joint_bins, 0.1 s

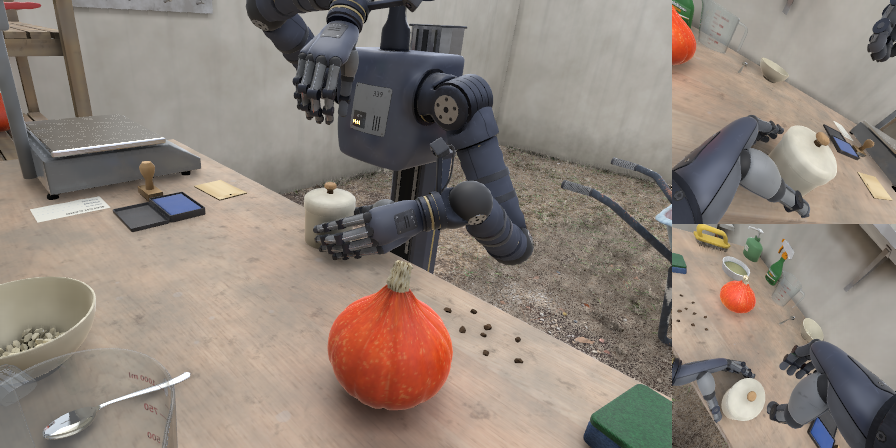R joints 123 -15 -86 71 -92 79 -115, 447 241 232, 0 0 -100, 91 42 0, 49, tips 15 15 124, 21 79 125, 4 79 126, -12 80 122, -28 82 109. L joints -10 28 30 128 81 -65 42, 442 265 46, 24 -91 -34, -97 -26 0, 96, tips 15 12 123, 21 -106 124, 4 -106 125, -13 -107 122, -28 -104 102. Torso joints 594. Camera 924 786 365, -61 -68 -42, -76 65 4

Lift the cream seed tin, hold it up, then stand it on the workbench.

128 128 128 128 128 128 128 131 128 128 128 128 128 128 128 128 128 128 128 128 128 128 128 129 128 125 129 125 129 130 255 128 128 128 128 128 128 128 128 128 128 128 128 128 128 128 128
